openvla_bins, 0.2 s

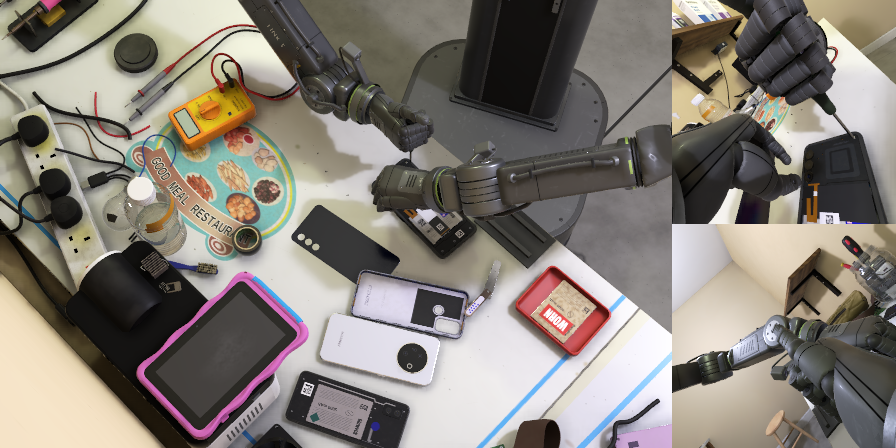R 161 -153 1406, 99 -9 -13, 1 84 -54, 0, tips 59 78 67, 19 36 49, 5 34 43, -10 33 39, -23 30 41. L 85 -41 1473, -16 32 94, 93 37 3, 6, tips 12 -26 105, 13 -52 105, 5 -37 62, -8 -34 56, -18 -33 50. Base. Camera 1380, -3 -39 -92

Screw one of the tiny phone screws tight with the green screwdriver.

126 124 132 128 117 105 0 128 128 128 128 128 128 128 128 128 128 128 128 128 128 128 128 128 128 128 128 128 19 128 128 128 128 128 128 128 128 128 128 128 128 128 128 128 128 128 128
